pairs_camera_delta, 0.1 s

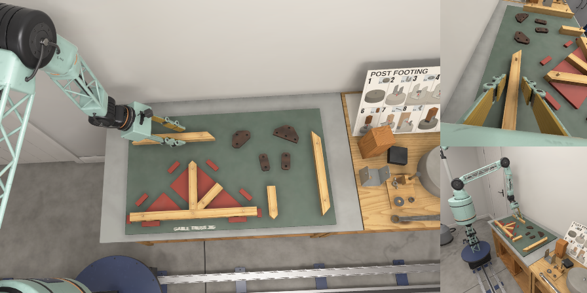R -167 -46 1454, 67 22 71, 4 94 -33, 47. Base. Camera 1408, -4 -33 -94

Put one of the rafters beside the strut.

position x=+0 y=+0 z=+0 rotation rx=+0.0 ry=-0.1 rz=-0.1 grip=-30 | base forward=+0 left=+0 turn_left=+0.0
